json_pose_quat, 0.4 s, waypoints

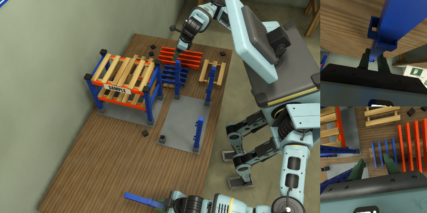R 485 -305 234, 42 -5 -91, -27 -96 -7, 54. L 617 442 71, 66 -25 -71, 35 94 0, 22. Base. Camera 580 713 1198, 0 -58 -82, -100 5 -4
{"right": {"position": [0.485, -0.305, 0.234], "rotation": [0.006, -0.967, 0.139, -0.214], "gripper": 0.054}, "left": {"position": [0.617, 0.442, 0.071], "rotation": [0.372, 0.165, 0.911, -0.067], "gripper": 0.022}, "base": [0.000, 0.000, 0.000]}

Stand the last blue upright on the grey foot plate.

{"left": {"position": [0.613, 0.393, 0.126], "rotation": [0.319, 0.308, 0.893, 0.075], "gripper": 0.000}}
